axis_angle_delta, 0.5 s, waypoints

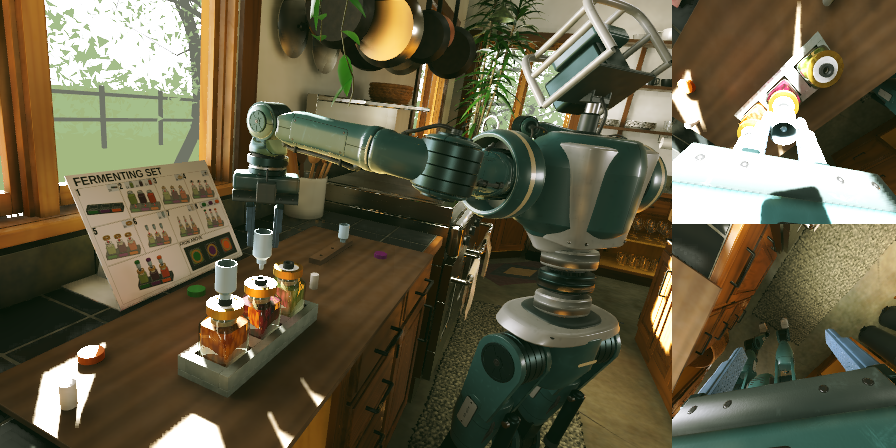R 364 -202 254, 0 0 -100, 0 -100 0, 110. L 121 673 222, 0 0 -100, -29 -96 0, 33. Base. Camera -576 888 476, 85 -44 -28, -43 -90 11

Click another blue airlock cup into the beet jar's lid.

right position: 0.0 0.0 0.0
left position: -0.4 0.1 -0.4; rotation: 0.85 0.06 0.52 0.2; gripper: 2.4
base: 0.0 0.0 0.0
